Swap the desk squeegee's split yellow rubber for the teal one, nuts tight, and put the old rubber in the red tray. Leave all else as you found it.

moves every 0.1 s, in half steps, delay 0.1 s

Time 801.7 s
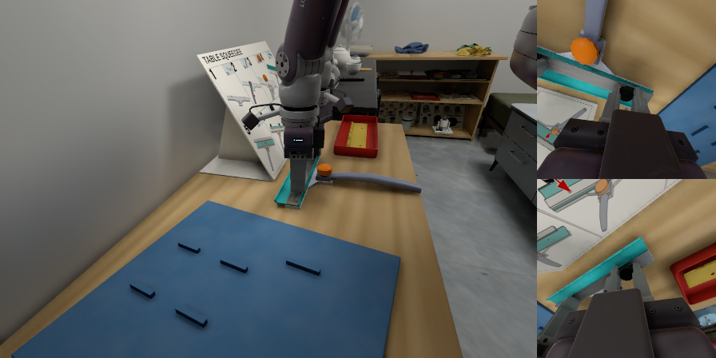C529 R523574408500600500566500575024e550454395 L513576371500600500490500401024e533458341

R501498497502578499500 L501498497501578502500
R501498497500532500500 L501498497
R501498497500506500500 L501498497500506500500
hold
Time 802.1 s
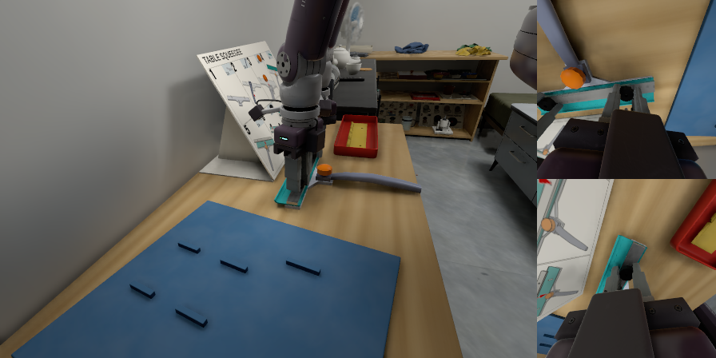C529 R523574408500600500596500529024e550454395 L513576371500600500439500421024e533458341

hold
R501498497500500500514 L502498499500500500515
R501498497500500500509 L502498499500500500508
hold
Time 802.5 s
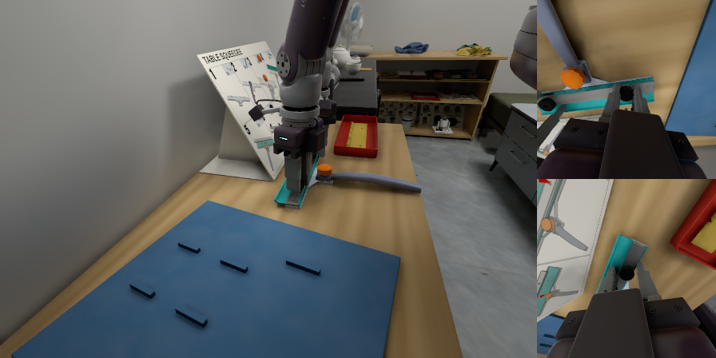C529 R523574408500600500596500529038e550454395 L513576371500600500438500421036e533458341

hold
R502498499500496500500 L501498497500496500500
R502498499500462500500 L501498497500462500500
R502498499500418500500 L501498497500418500500
